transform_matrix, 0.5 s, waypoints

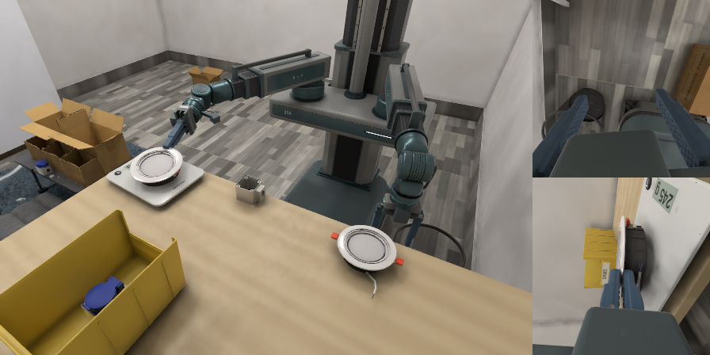R 695 -301 806, 95 26 -19, -18 -5 -98, 3. L 536 300 614, 0 0 -100, 26 -97 0, 80. Camera 1187 304 1262, -68 -40 -61, -50 86 -1
right matrix: 0.264 -0.185 0.946 0.695 -0.964 -0.052 0.259 -0.301 0.002 -0.981 -0.192 0.806; gripper: 0.003
left matrix: 0.966 0.259 0.004 0.536 0.259 -0.966 -0.001 0.300 0.003 0.002 -1.000 0.614; gripper: 0.080

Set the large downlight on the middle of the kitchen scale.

right matrix: 0.256 -0.234 0.938 0.694 -0.967 -0.069 0.247 -0.301 0.007 -0.970 -0.244 0.793; gripper: 0.000
left matrix: 0.966 0.259 0.003 0.536 0.259 -0.966 -0.002 0.300 0.003 0.003 -1.000 0.613
